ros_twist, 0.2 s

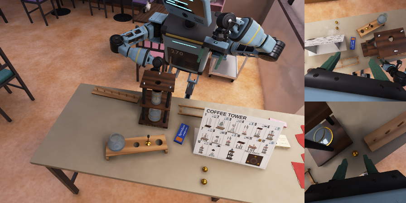R 414 -134 104, 43 -6 -90, -15 -99 0, 48. L 451 198 470, 43 -6 -90, -16 -99 -1, 87. Base. Camera 1260 225 993, -62 -24 -74, -41 91 5

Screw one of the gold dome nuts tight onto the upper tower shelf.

right_twist: {linear: {x: -0.015, y: 0.021, z: -0.104}, angular: {x: 0.01, y: 0.11, z: -0.26}}
right_gripper: {position: 0.048}
left_twist: {linear: {x: 0.000, y: 0.000, z: 0.000}, angular: {x: 0.00, y: 0.00, z: 0.00}}
left_gripper: {position: 0.087}
cmd_vel: {linear: {x: 0.000, y: 0.000}, angular: {z: 0.00}}
